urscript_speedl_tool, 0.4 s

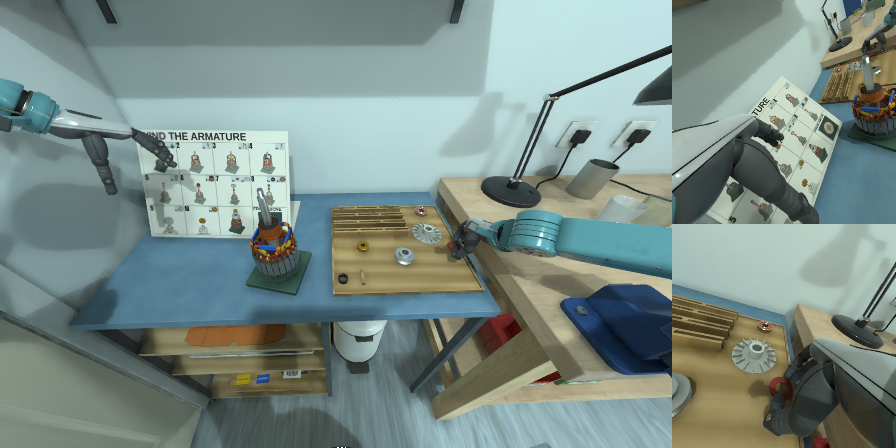R 316 451 407, -31 94 14, 40 0 92, 17, tips 17 24 107, 17 68 108, 6 44 67. L -402 236 415, 15 99 -2, -57 7 -82, 96, tips 15 12 123, 21 -106 124, 4 -106 125. Base. Head -12 42. Camera 1303, 0 67 74, 100 0 0

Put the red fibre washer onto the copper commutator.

speedl(in_tool([0.015, 0.000, -0.043, 0.00, 0.00, 0.00]), a=5) # right
rq_move(222) # right
set_thumb([0.000, 0.000, 0.000]) # right
set_index([0.000, 0.000, 0.000]) # right
set_middle([0.000, 0.000, 0.002]) # right
speedl(in_tool([0.000, 0.000, 0.000, 0.00, 0.00, 0.00]), a=5) # left
rq_move(0) # left
set_thumb([0.000, 0.000, 0.000]) # left
set_index([0.000, 0.000, 0.000]) # left
set_middle([0.000, 0.000, 0.000]) # left
set_base([0.000, 0.000, 0.000])
set_head([0.00, 0.00])
